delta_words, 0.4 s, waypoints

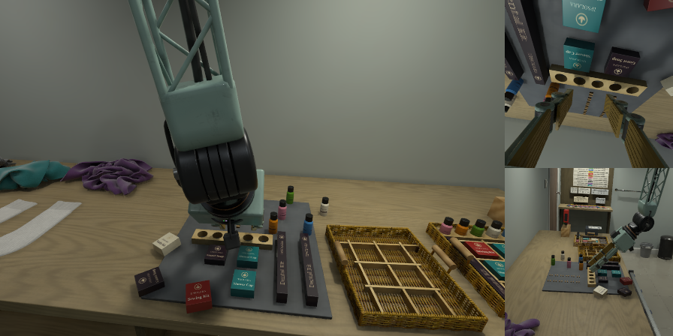R -28 363 520, 4 73 69, -100 1 5, 66. Base. Camera 442, 1 39 92, 100 -2 0

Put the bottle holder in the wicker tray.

R left 14 down 3 away 5 tipaway 2 cw 3 B500500500
